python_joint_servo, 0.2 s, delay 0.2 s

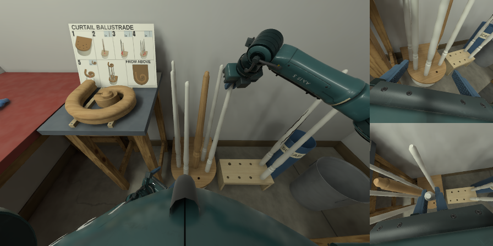R joints 80 42 -66 102 -122 85 50, 579 -183 771, 58 5 -81, 8 -100 0, 19. L joints -4 31 -48 89 -55 -9 -102, 386 93 360, 72 -50 -48, -57 -82 -1, 110. Torso joints 298. Base. Head 0 46. Camera 110 0 1037, 70 0 -72, 0 -100 0
right.servo_j([1.394, 0.738, -1.158, 1.784, -2.129, 1.489, 0.874])
right.gripper.move(0.019)
left.servo_j([-0.069, 0.533, -0.834, 1.546, -0.968, -0.154, -1.781])
left.gripper.move(0.110)
torso.move(0.298)
base.move(0.000, 0.000, 0.000)
head.move(0.000, 0.798)

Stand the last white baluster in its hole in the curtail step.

right.servo_j([1.392, 0.738, -1.160, 1.784, -2.130, 1.488, 0.874])
right.gripper.move(0.046)
left.servo_j([-0.069, 0.534, -0.835, 1.547, -0.967, -0.154, -1.781])
